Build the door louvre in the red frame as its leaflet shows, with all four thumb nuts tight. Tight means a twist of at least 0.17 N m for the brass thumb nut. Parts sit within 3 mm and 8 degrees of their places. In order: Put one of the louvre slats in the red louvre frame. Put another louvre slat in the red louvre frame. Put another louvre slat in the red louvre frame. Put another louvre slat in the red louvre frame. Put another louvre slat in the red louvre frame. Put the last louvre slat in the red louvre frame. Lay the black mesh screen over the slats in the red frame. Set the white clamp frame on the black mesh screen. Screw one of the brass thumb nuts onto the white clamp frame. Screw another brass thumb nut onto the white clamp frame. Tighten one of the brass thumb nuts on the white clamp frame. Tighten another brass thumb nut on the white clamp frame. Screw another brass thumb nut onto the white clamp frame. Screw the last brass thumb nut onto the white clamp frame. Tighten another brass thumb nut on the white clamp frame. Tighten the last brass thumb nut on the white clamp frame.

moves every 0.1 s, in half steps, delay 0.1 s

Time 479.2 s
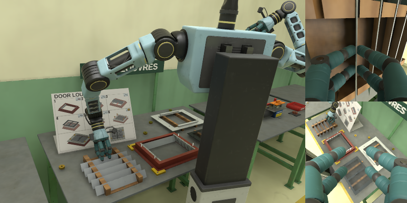C520 R625516566424565500500501600030t519477631i519523631m481523631r481477631e687540524 L457662485534581453547442433000t519506631i519494630m481494630r481507630e451558464

L498494501r500472482
L496488505t500481489m500527482
L490474514
L484456523
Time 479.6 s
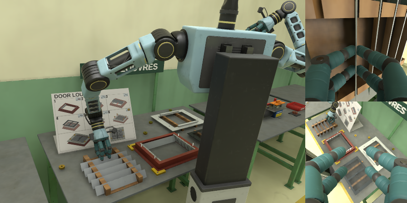C520 R625516566424565500500501600030t519477631i519523631m481523631r481477631e687540524 L457661486534582453547442433000t519506630i519494630m481494630r481506630e451557464

L479440533
L479432540e482466509
L488436544
L507450543
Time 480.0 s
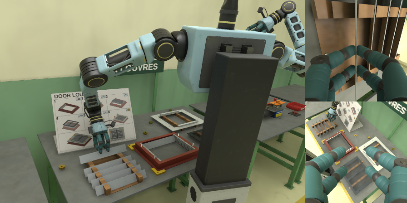C520 R625516566424565500500501600030t519477631i519523631m481523631r481477631e687540524 L454652491533582453547442433000t519506630i519494630m481494630r481506630e448553465

L516466535
hold
L508492509
hold
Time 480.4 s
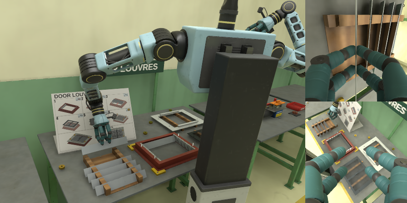C520 R625516566424565500500501600030t519477631i519523631m481523631r481477631e687540524 L456647497534582453547442433000t519506630i519494630m481494630r481506630e448552466

hold
hold
hold
hold
L512498507
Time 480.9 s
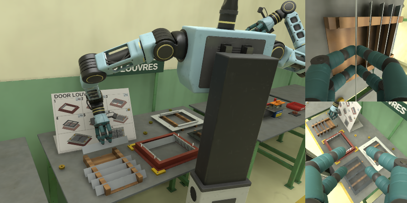C520 R625516566424565500500501600030t519477631i519523631m481523631r481477631e687540524 L456647497534582453547442433000t519506630i519494630m481494630r481506630e448552466

L527498516
L552498535
L578496552498500501500
L597496567498502501500
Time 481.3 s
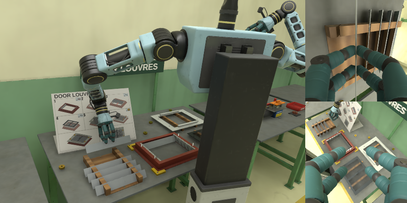C520 R625516565424566500500501600030t519477631i519523631m481523631r481477631e687540524 L464647503533581453547442434000t519506630i519494630m481494630r481506630e449554468

L610496576
L617496578498502501500
L621496581
L621494581
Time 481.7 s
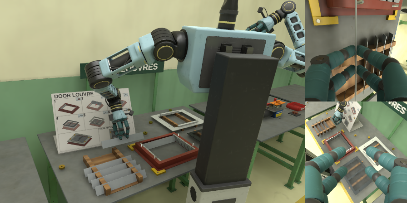C520 R625516566424566500500501600030t519477631i519523631m481523631r481477631e687540524 L480647513532581451547441434000t519506630i519494630m481494630r481506630e453561476

L619494582498502501500
L619494582
L618494580
L620496579e565530584
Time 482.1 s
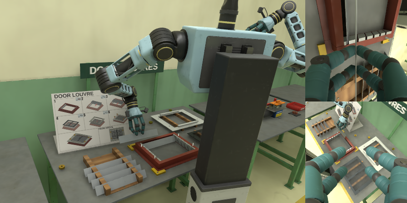C520 R625516566424566500500501600030t519477631i519523631m481523631r481477631e687540524 L501646528532581450547441434000t519506630i519494630m481494630r481506630e462569487

L616496577500502500500
L605502565
L590510548
L567522521500500500500
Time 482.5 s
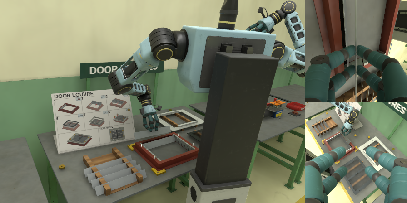C520 R625516566424565500500501600030t519477631i519523631m481523631r481477631e687540524 L518647538531580449546440434000t519506630i519494630m481494630r481506630e473572499

L543530500
L524530486
L512524485
Lr500473483
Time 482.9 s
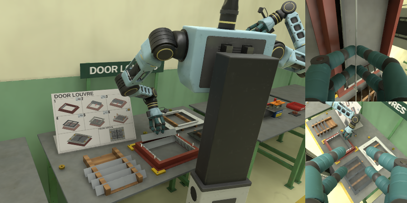C520 R625516566424565500500501600030t519477631i519523631m481523631r481477631e687540524 L522651537531580449546440434000t519506630i519494630m481494630r481506630e478575501

hold
hold
hold
hold
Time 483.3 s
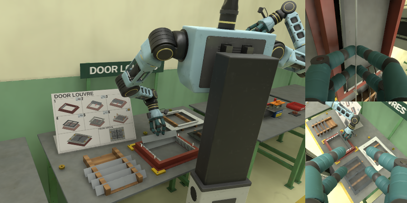C520 R625516566424565500500501600030t519477631i519523631m481523631r481477631e687540524 L522652536531580449546441434000t519506630i519494630m481494630r481506630e478575501

hold
hold
hold
L498498497
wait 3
L499502496504500502500t500483491i500525485m500523486r500476486
L500506493t500486493i500520489m500518490r500482490
L503508491505502504500t500489495i500516492m500514493r500486493
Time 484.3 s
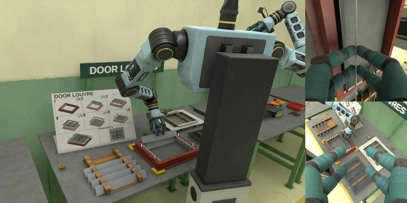C520 R625516566424565500500501600030t519477631i519523631m481523631r481477631e687540524 L522652536530581450547442434000t519506630i519494630m481494630r481506630e477575500

L504510492t500491496i500513494m500511494r500488495
L507508496t500492497i500511495m500510496r500491496
L509510496500500500500t500493497i500510495m500508496r500492496
L509514492501498497500t500494497i500509496m500507497r500493497
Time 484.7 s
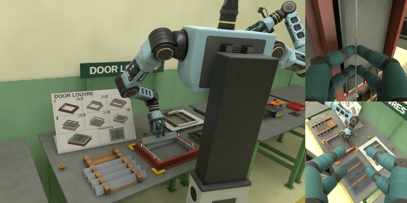C520 R625516566424565500500501600030t519477631i519523631m481523631r481477631e687540524 L523654535529582451547443432000t519506631i519493631m481493631r481507631e478575500

L506516487504496495500i500508496m500507497r500494497
L503514486509496499500t500495498i500507497m500506497r500495498
L502510489514496503500
L502506489522498512500
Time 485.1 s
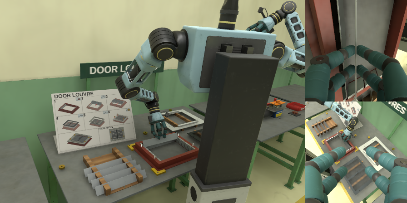C520 R625516566424565500500501600030t519477631i519523631m481523631r481477631e687540524 L524656534531583454547445431000t519506631i519493631m481493631r481507631e477576497

L502504489530498521500i500507497r500495498
L504506488537500526500
L506506487540500528500t500495498
L506508487542500527500i500506497m500506498
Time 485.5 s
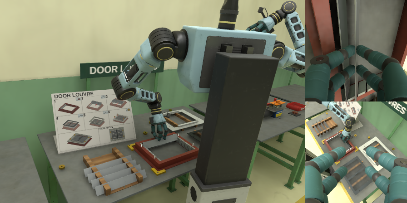C520 R625516566424565500500501600030t519477631i519523631m481523631r481477631e687540524 L525657533522592467553461425000t519507631i519493631m481493631r481507631e473576492

L507510486542498527500r500496498
L509514484537498523500m500505498
L509518484530500521500t500496499i500505498m500505498r500497499
L508518487523500516500t500499500i500502499m500502499r500499500
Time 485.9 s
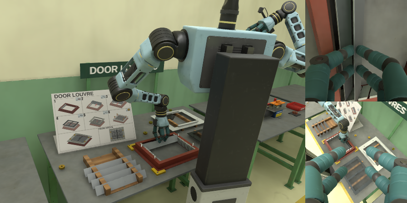C520 R625516565424565500500501600030t519477631i519523631m481523631r481477631e687540524 L526660531507599490557488419000t519507631i519491631m481491631r481507630e471577487

L507514488517500511500t500501500i500499500m500499500r500501500
Lt500503500i500497500m500497500r500503500
Lt500504500i500496500m500496500r500504500
Lm500497499
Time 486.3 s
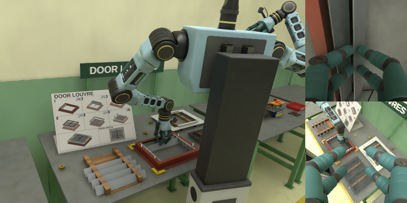C520 R625516566424565500500501600030t519477631i519523631m481523631r481477631e687540524 L527661530502600497557496418004t519509631i519489631m481489632r481509631e471578486

Li500499500
Lt500502500
Lr500501500
L499498498
L495488503
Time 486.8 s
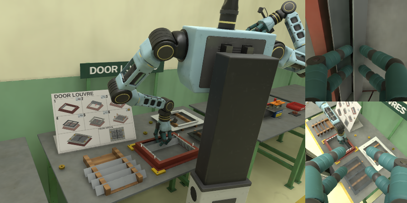C520 R625516566424565500500501600030t519477631i519523631m481523631r481477631e687540524 L527662530502600497557497418009t519513631i519487631m481487631r481512631e471578485

L488474508t500502500i500498500m500498500r500503500e487486509
L478450503
L465434490497500499500
L441440465492500496500
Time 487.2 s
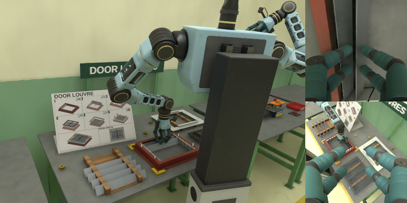C520 R625516566424565500500501600030t519477631i519523631m481523631r481477631e687540524 L524655531502600497557496418013t519515631i519486631m481485631r481515631e468575485

L415456441486500490500
L393478422480500484500
L381492411475500483500
L375500405472500480500
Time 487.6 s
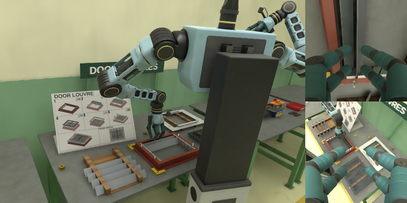C520 R625516566424565500500501600030t519477631i519523631m481523631r481477631e687540524 L510650521509599489557486419014t519515631i519485631m481485631r481515631e457565476

L374502404472500480500
L371504403472498480500
L371504403472498480500
L371506403472498480500
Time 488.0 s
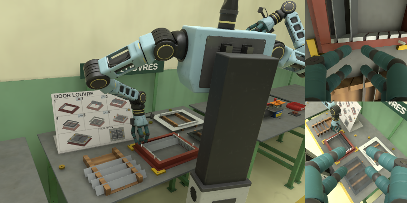C520 R625516566424565500500501600030t519477631i519523631m481523631r481477631e687540524 L490651506519595474554468422014t519515631i519485631m481485631r481515631e449554466

L374506404472500480500
L378506406472500480500
L384508409473500482500
L403514418478500486500
